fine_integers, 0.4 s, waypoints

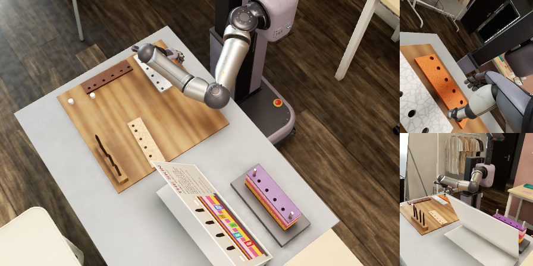R -73 -386 73, 1 0 -100, -14 99 0, 65, tips 13 0 105, 18 78 106, 3 78 106, -10 78 102. Base. Camera 865 -874 1576, -37 24 -90, 58 81 -2
-7347,-38617,7295,-2178,31255,-14,6451,1280,48,10457,1789,7767,10569,302,7751,10558,-1023,7788,10181,0,0,0

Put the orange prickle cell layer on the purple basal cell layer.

-9261,-38314,6637,-267,31408,-61,6417,1287,73,10460,1792,7751,10571,305,7744,10556,-1021,7808,10179,1,-4,1
